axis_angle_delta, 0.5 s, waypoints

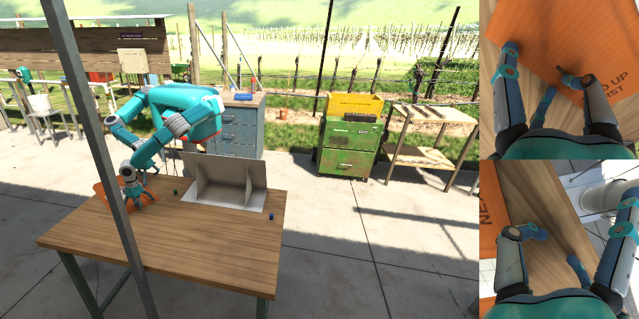R 338 -1 15, -18 -11 -98, -55 84 1, 43, tips 0 -31 114, 95 0 109, 0 26 110, -98 0 107. L 554 183 13, 0 1 -100, -20 -98 0, 16, tips 0 14 122, 77 0 122, 0 -15 123, -75 0 122. Base. Camera 1036 1110 762, -73 -49 -48, -56 83 -1

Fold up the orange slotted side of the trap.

right position: 0.0 -0.1 -0.4; rotation: -0.59 0.80 -0.01 2.0; gripper: 4.9; thumb: 0.0 -0.1 -0.3; index: 0.1 0.0 -0.1; middle: 0.0 0.5 0.2; ring: 0.3 0.0 0.3
left position: -0.1 -0.6 2.1; rotation: 0.98 -0.18 0.01 12.6; gripper: 0.1; thumb: 0.0 -1.6 -0.9; index: 0.0 0.0 0.0; middle: 0.0 2.3 -1.4; ring: 0.0 0.0 0.0
base: 0.0 0.0 0.0
